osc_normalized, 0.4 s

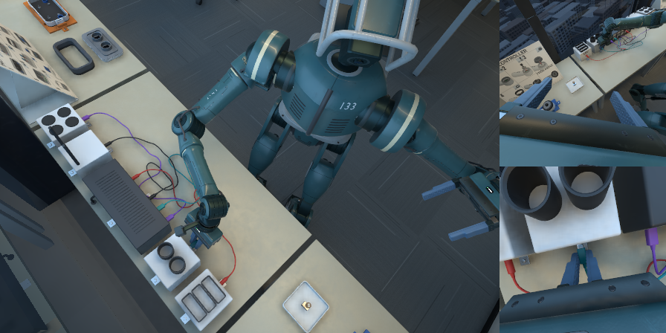R 565 -156 50, 31 -11 -94, -34 -94 0, 14. L 306 359 403, 57 -60 -56, -82 -45 -35, 110. Base. Camera 760 -4 1038, -46 -11 -88, -45 88 12

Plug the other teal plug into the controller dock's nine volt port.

[0.073, -0.026, -0.002, -0.005, -0.010, 0.002, 1.00, 0.000, 0.000, 0.000, 0.000, 0.000, 0.000, -1.00, -0.002, 0.000, -0.001]
